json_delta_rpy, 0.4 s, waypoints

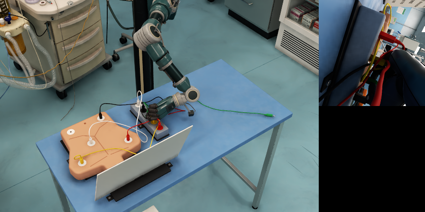R 67 -670 67, -92 17 -35, -18 -98 1, 0, tips 15 38 106, 18 59 109, 7 45 63, -10 43 56, -22 42 51. Base. Camera 368 -1924 1340, -14 71 -69, 98 18 -1

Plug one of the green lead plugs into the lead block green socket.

{"arm": {"position": {"x": 2.0, "y": -0.7, "z": -9.7}, "rotation": {"roll": 1.4, "pitch": 0.5, "yaw": 0.5}, "thumb": {"thumb_x": 5.9, "thumb_y": 22.0, "thumb_z": -15.5}, "index": {"index_x": 5.2, "index_y": -22.6, "index_z": -16.8}, "middle": {"middle_x": -0.1, "middle_y": 0.6, "middle_z": -0.9}, "ring": {"ring_x": -0.2, "ring_y": 0.2, "ring_z": -0.9}, "little": {"little_x": 0.3, "little_y": 0.0, "little_z": -0.7}}, "base": {"forward": 0.0, "left": -0.1, "turn_left": 0.0}}
